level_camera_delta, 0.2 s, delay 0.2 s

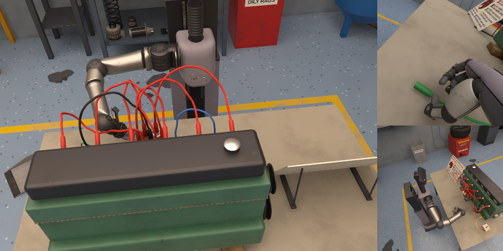R -246 1080 958, 9 93 36, 97 0 -24, 11, tips 14 23 90, 14 57 91, 5 36 62, -8 34 55. Base. Camera 1102, -3 72 69, 100 4 0

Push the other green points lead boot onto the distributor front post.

R504524513500500500501t500499500i500501500m500500501r500500501
